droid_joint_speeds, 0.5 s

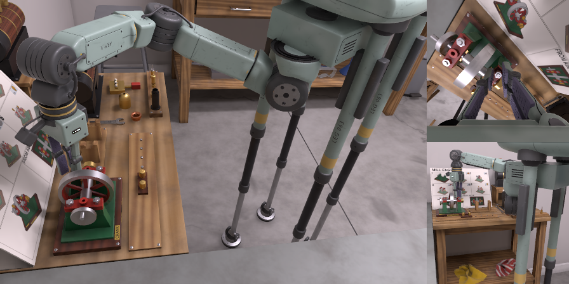R joints 56 107 -83 82 -74 99 17, 775 -130 115, 0 0 -100, 19 -98 0, 17. Torso joints 590. Base. Camera 955 425 666, -56 -51 -65, -73 68 9

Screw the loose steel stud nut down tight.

[0.02, 0.08, -0.09, 0.00, 0.09, -0.08, 1.10, 0.92, 0.000, 0.000, 0.000, 0.000]
